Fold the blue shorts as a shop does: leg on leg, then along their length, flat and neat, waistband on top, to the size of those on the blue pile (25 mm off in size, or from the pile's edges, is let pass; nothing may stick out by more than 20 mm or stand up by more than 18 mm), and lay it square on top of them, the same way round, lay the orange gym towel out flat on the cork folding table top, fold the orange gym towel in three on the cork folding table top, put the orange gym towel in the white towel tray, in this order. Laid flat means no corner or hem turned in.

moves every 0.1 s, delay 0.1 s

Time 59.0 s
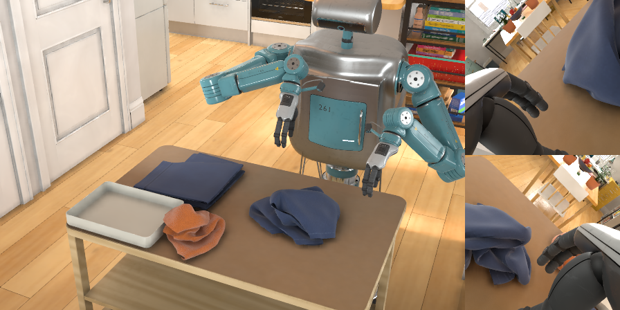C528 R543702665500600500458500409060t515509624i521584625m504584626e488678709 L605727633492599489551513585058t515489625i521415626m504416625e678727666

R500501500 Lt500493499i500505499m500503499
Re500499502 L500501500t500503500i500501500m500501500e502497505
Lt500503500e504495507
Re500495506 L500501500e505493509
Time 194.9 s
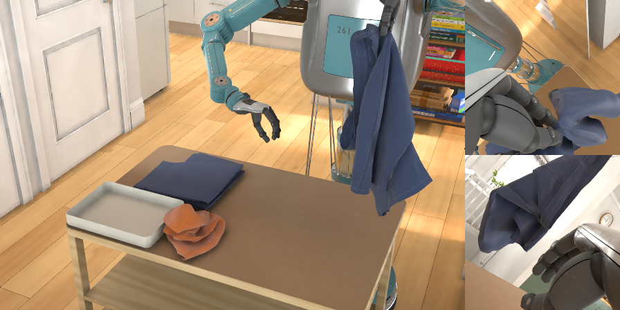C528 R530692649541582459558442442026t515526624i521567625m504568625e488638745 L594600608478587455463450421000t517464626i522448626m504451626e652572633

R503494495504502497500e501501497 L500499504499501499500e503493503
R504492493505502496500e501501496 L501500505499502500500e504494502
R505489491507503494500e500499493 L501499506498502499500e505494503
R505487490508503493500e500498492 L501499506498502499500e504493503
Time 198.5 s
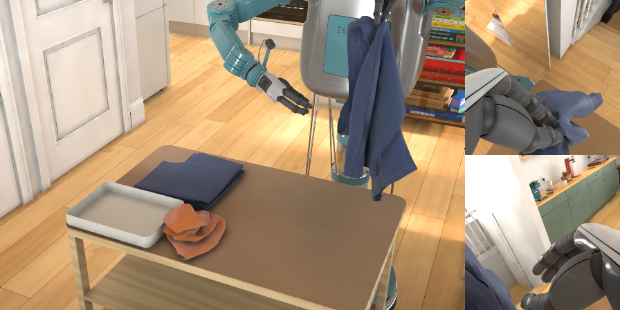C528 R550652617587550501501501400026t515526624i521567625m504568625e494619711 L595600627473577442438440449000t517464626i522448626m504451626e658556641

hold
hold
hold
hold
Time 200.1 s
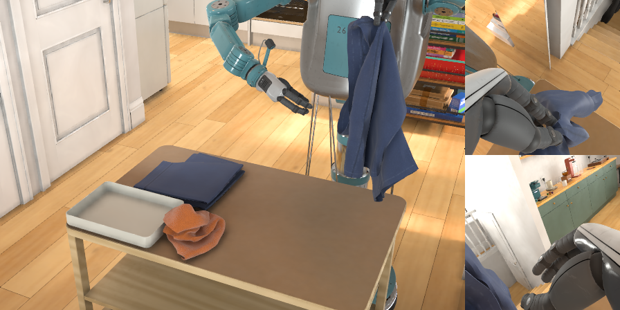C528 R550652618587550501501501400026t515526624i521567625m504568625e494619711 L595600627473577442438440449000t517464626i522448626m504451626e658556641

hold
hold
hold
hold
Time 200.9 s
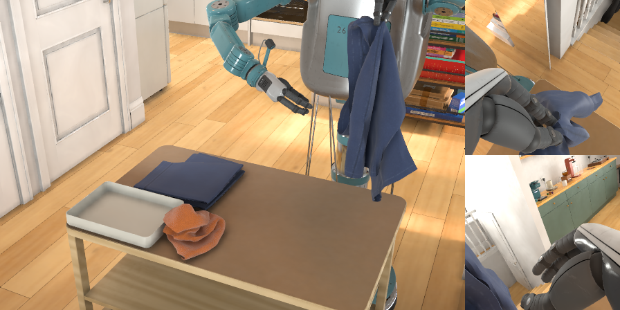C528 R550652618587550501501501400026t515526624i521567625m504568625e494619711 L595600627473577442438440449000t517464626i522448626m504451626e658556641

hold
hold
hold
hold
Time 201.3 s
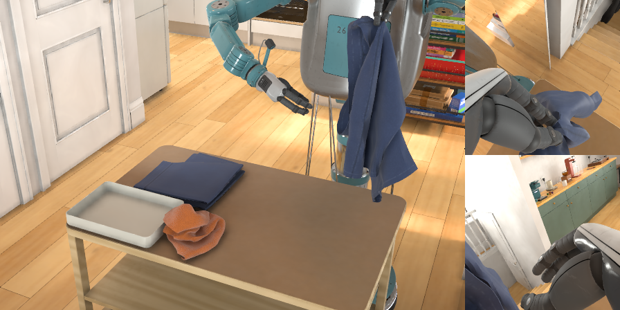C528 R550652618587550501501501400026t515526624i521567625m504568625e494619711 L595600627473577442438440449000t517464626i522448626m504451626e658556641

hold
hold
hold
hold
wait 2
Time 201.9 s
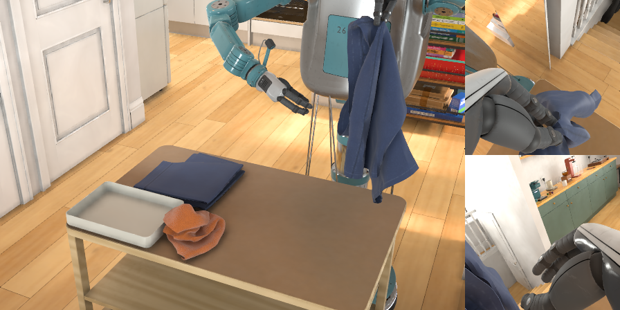C528 R550652618587550501501501400026t515526624i521567625m504568625e494619711 L595600627473577442438440449000t517464626i522448626m504451626e658556641

hold
hold
hold
hold
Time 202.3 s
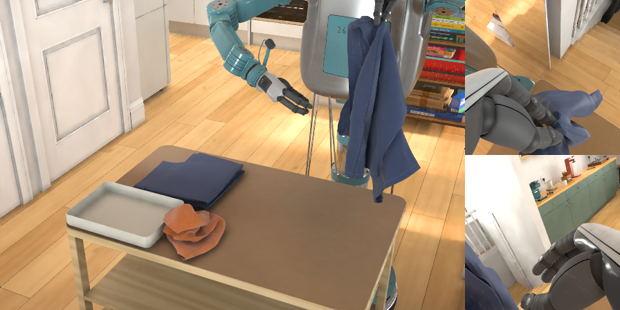C528 R550652618587550501501501400026t515526624i521567625m504568625e494619711 L595600627473577442438440449000t517464626i522448626m504451626e658556641

hold
hold
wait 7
R502501500500499500500t500501500i500499500m500499500
R503503499500498500500t500505499i500497499
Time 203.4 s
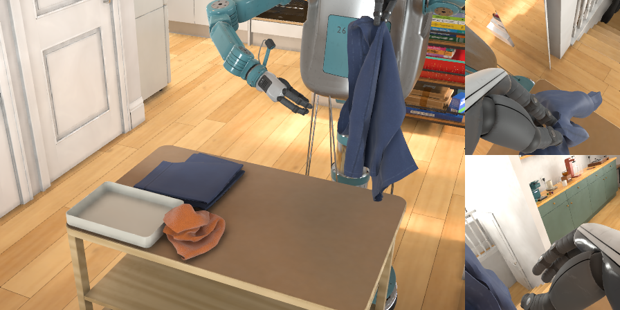C528 R550653618587550502502501400026t515526624i521567625m504568625e494620711 L595600627473577442438440449000t517464626i522448626m504451626e658556641

R505505498499497500500t500502500i500498500m500498500
R506506498499496500500t500502500i500499500m499500500
R508508497500495501500t500506499i500497500m500498500
R510510497500494501500t499500500i501500500m500500501
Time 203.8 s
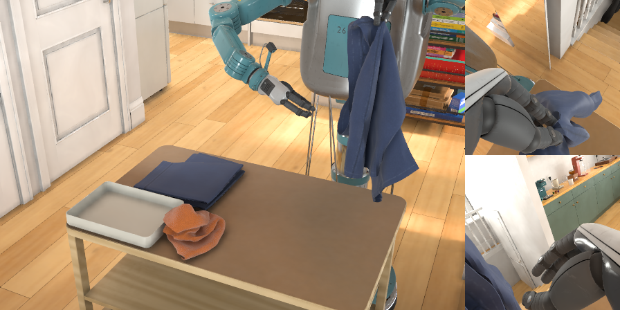C528 R553655617586550506507500400020t515530624i521564625m504566625e497622708 L595600627473577442438440449000t517464626i522448626m504451626e658556641

R510510496500494501500t500504499i500497499m500498499
R510510496500494500500t500498501i500500501m500498500
R511509496500494500500t500502500i500498500
R511510497500494501500t501507499i500496499m500498500
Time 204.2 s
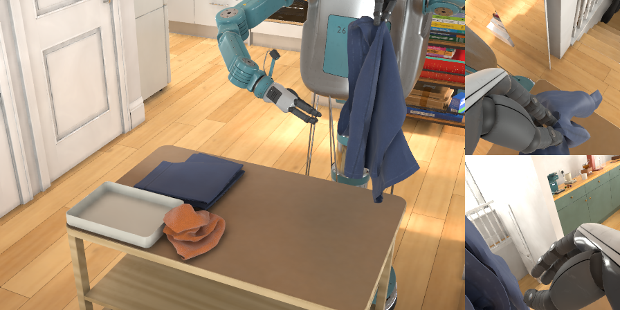C528 R556659616585551513515500401017t515531624i521563625m504564625e501624704 L595600627473577442438440449000t517464626i522448626m504451626e658556641

R511509497500493501500t500499500i500501500m500499500
R511509496500493501500
R511509496500493501500m500501500
R511509497500493501500
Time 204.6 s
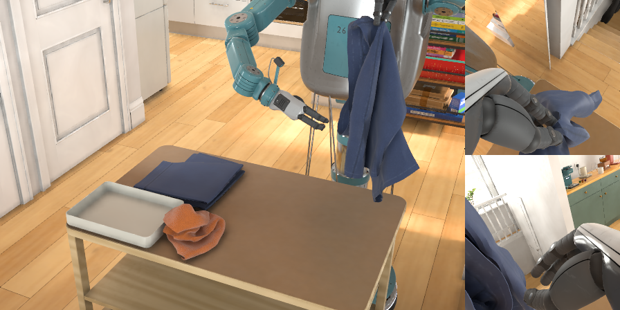C528 R561663614583552522525500403017t515532624i521563625m504563625e509626698 L595600627473577442438440449000t517464626i522448626m504451626e658556641

R511509497500493501500
R512510496500494501500t500499500
R512510495500493501500
R512509497500493500500
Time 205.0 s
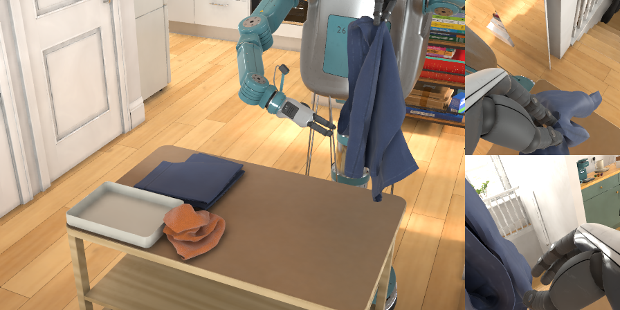C528 R566668613579553531536501407019t515530624i521564625m504564625e524627688 L595600627473577442438440449000t517464626i522448626m504451626e658556641

R512507500
R512508502500498501500
R510508504
R511507504
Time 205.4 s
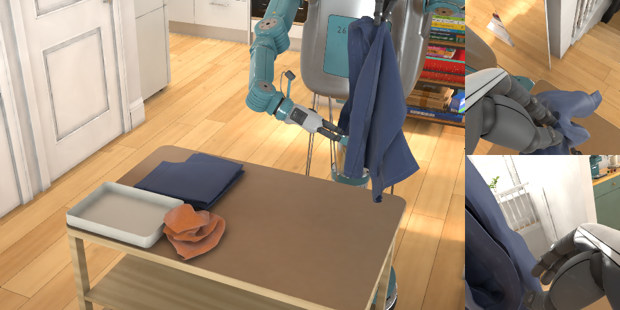C528 R571671613578553535540501409019t515530624i521564625m504564625e531627686 L595600627473577442438440449000t517464626i522448626m504451626e658556641

R511506505
R512505506
R511504508
R511503509
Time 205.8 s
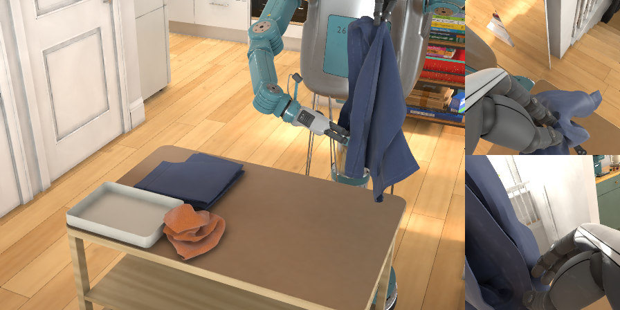C528 R576673616577553535540501409019t515530624i521564625m504564625e526630689 L595600627473577442438440449000t517464626i522448626m504451626e658556641

R511502508
R512501506
R512497503
R511492500
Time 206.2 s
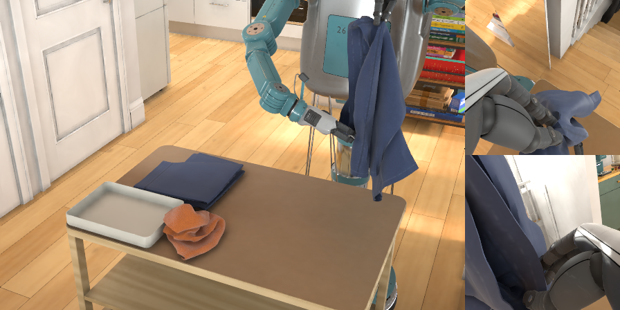C528 R581674618577553534540501408019t515530624i521564625m504564625e522632692 L595600627473577442438440449000t517464626i522448626m504451626e658556641

R507490498
R505491498
R504493499
R502495500
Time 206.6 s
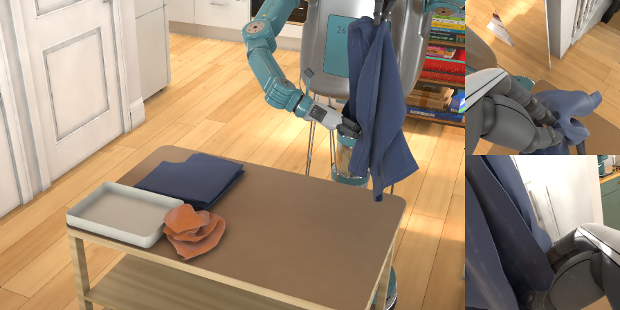C528 R584670618577553535540501408019t515530624i521564625m504564625e522631691 L595600627473577442438440449000t517464626i522448626m504451626e658556641

R501497500
hold
hold
hold
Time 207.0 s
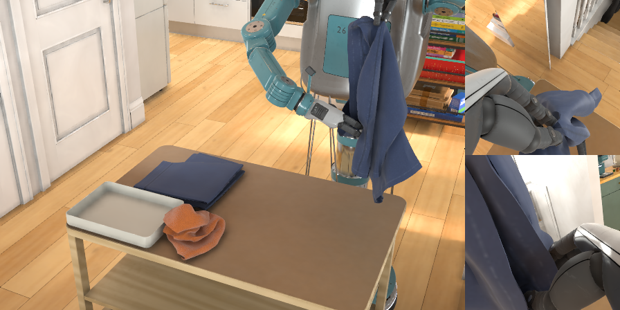C528 R584669618577553535540501408019t515530624i521564625m504564625e521630691 L595600627473577442438440449000t517464626i522448626m504451626e658556641

hold
hold
hold
hold
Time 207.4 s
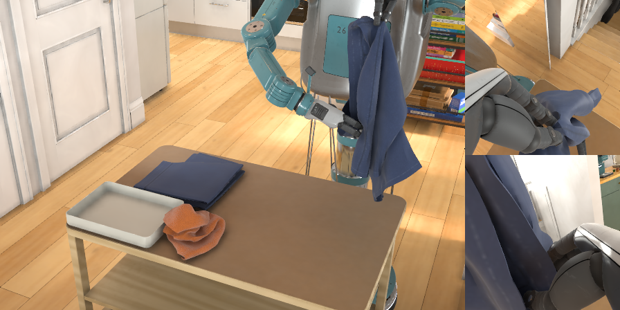C528 R584669618577553534540501408019t515530624i521564625m504564625e521630691 L595600627473577442438440449000t517464626i522448626m504451626e658556641

hold
hold
hold
hold
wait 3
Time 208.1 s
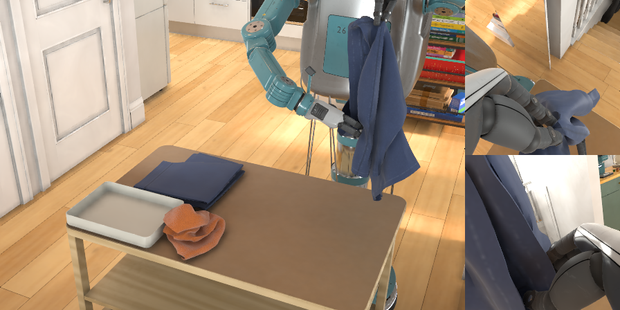C528 R584669618577553535540501408019t515530624i521564625m504564625e521630691 L595600627473577442438440449000t517464626i522448626m504451626e658556641

hold
hold
hold
hold
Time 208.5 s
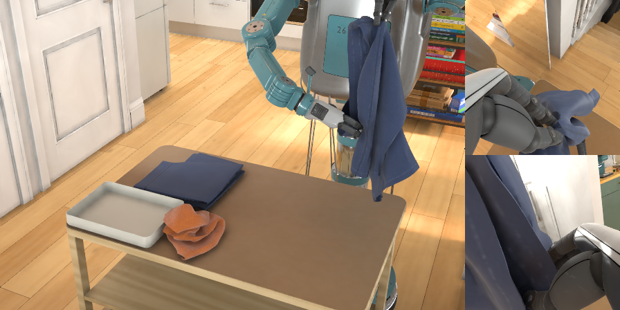C528 R584669618577553535540501408019t515530624i521564625m504564625e521630691 L595600627473577442438440449000t517464626i522448626m504451626e658556641

hold
hold
hold
hold
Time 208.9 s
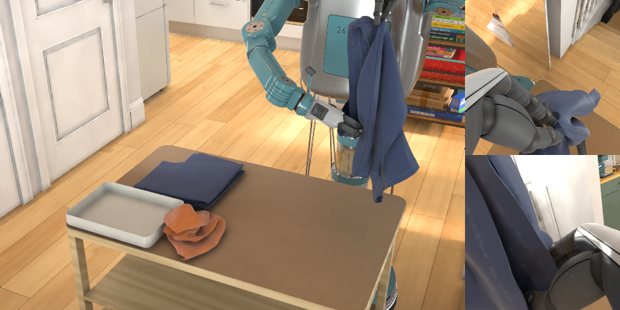C528 R584669618577553535540501408019t515530624i521564625m504564625e521630691 L595600627473577442438440449000t517464626i522448626m504451626e658556641

hold
hold
hold
hold
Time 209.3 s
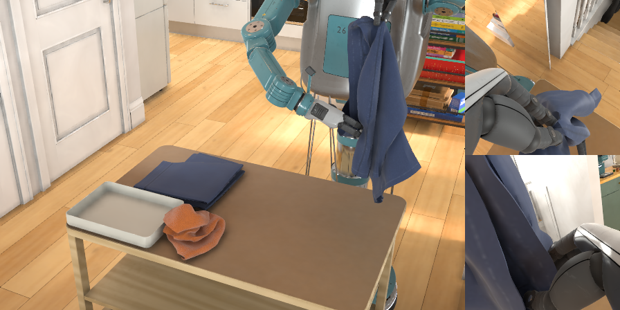C528 R584669618577553535540501408019t515530624i521564625m504564625e521630691 L595600627473577442438440449000t517464626i522448626m504451626e658556641

hold
hold
hold
hold
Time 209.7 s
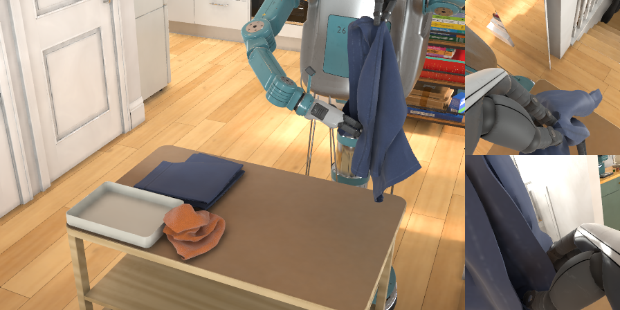C528 R584669618577553535540501408019t515530624i521564625m504564625e521630691 L595600627473577442438440449000t517464626i522448626m504451626e658556641

hold
hold
hold
hold
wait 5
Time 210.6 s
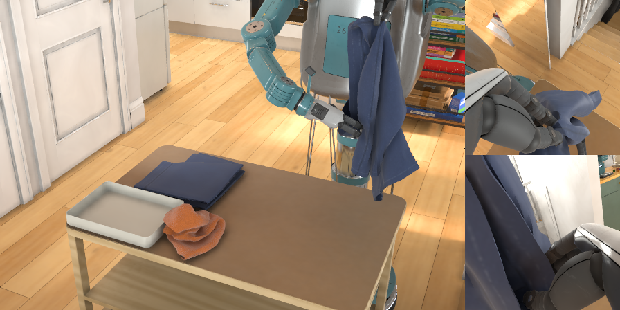C528 R584669618577553535540501408019t515530624i521564625m504564625e521630691 L595600627473577442438440449000t517464626i522448626m504451626e658556641

hold
hold
hold
hold
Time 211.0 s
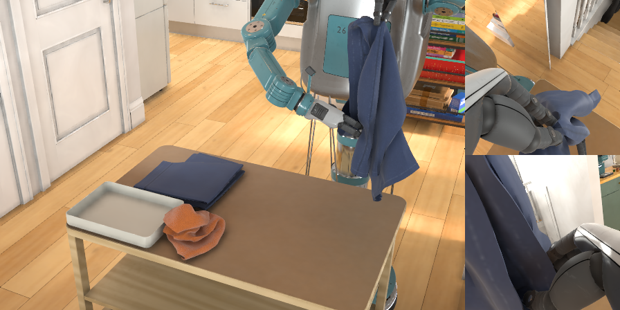C528 R584669618577553534540501408019t515530624i521564625m504564625e521630691 L595600627473577442438440449000t517464626i522448626m504451626e658556641

hold
hold
hold
hold
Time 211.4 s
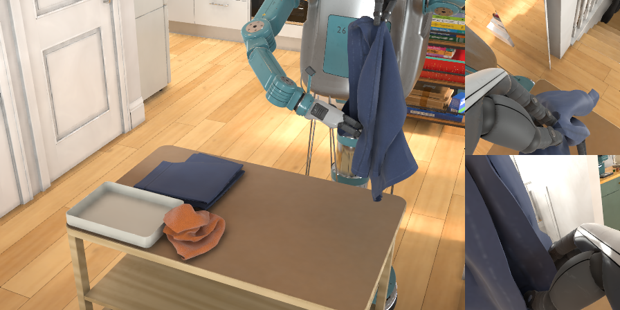C528 R584669618577553535540501408019t515530624i521564625m504564625e521630691 L595600627473577442438440449000t517464626i522448626m504451626e658556641

hold
hold
hold
hold
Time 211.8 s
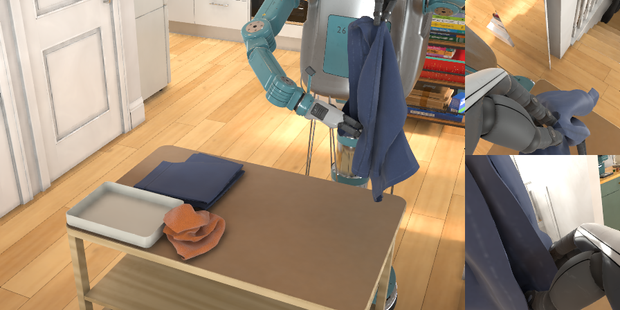C528 R584669618577553535540501408019t515530624i521564625m504564625e521630691 L595600627473577442438440449000t517464626i522448626m504451626e658556641

hold
hold
hold
hold
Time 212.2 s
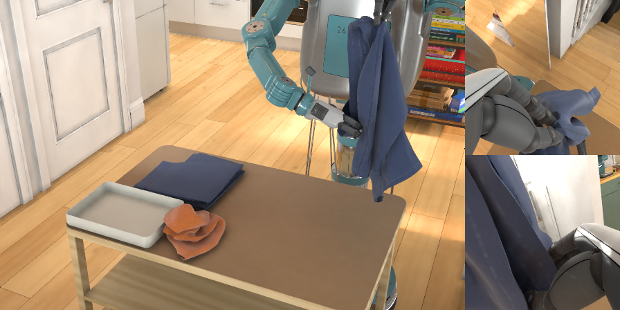C528 R584669618577553535540501408019t515530624i521564625m504564625e521630691 L595600627473577442438440449000t517464626i522448626m504451626e658556641

hold
hold
hold
hold
hold
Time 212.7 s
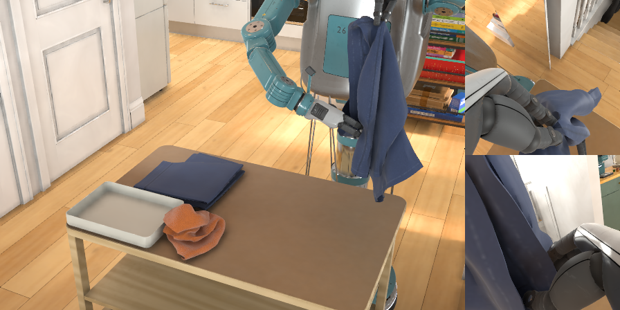C528 R584669618577553535540501408019t515530624i521564625m504564625e521630691 L595600627473577442438440449000t517464626i522448626m504451626e658556641

hold
hold
hold
hold
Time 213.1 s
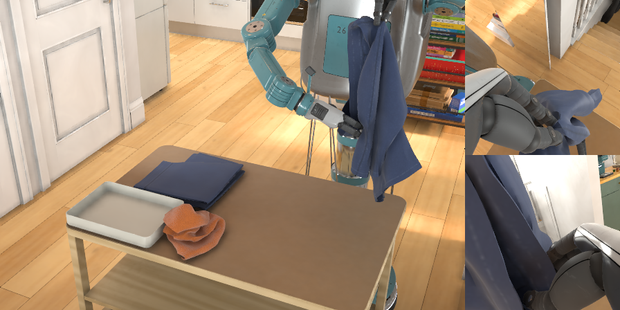C528 R584669618577553535540501408019t515530624i521564625m504564625e521630691 L595600627473577442438440449000t517464626i522448626m504451626e658556641

hold
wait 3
Rt500501500i500498500m500499500
Rt500504500i500495500m500495500
Ri500495500
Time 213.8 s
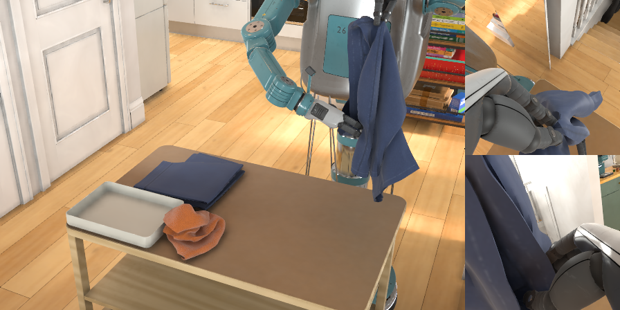C528 R584669618577553535540501408018t515530624i521563626m504564625e521630691 L595600627473577442438440449000t517464626i522448626m504451626e658556641

Rt500504500i500494500m500495500
Rt500504500i500494500m500495500
Ri500494500m500495500
Rt500504500i500494500m500495500
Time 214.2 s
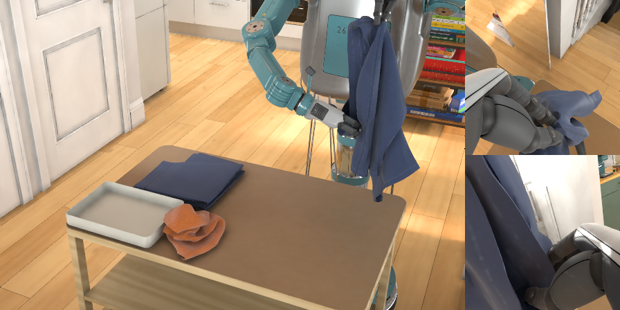C528 R584669618577553535540501408007t515535624i521556626m504558625e521630691 L595600627473577442438440449000t517464626i522448626m504451626e658556641

Rt500504500i500494499m500495500
Rt500504500i500493498m500495500
Rt500505500m500495500
Rt500506500m500494500
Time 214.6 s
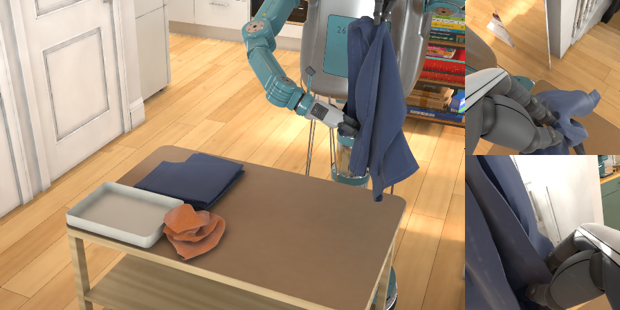C528 R584669618577553535540501408000t515537625i522551626m504552626e521630691 L595600627473577442438440449000t517464626i522448626m504451626e658556641

Rt501507498m500497499
Rt501514495i498491496m501495497
Rt502520493i498487495m501493496
Ri498487494
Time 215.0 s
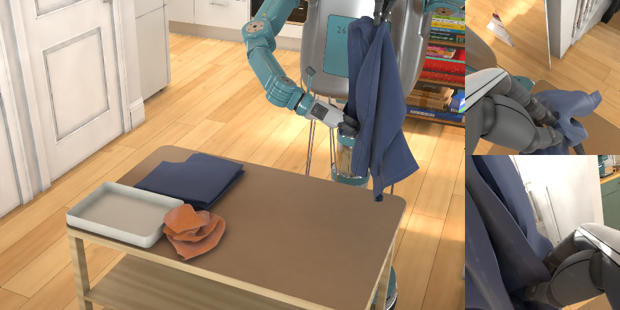C528 R584669618577553535540501408000t515538625i522550626m504550626e521630691 L595600627473577442438440449000t517464626i522448626m504451626e658556641

Rt502520493
hold
hold
hold
hold
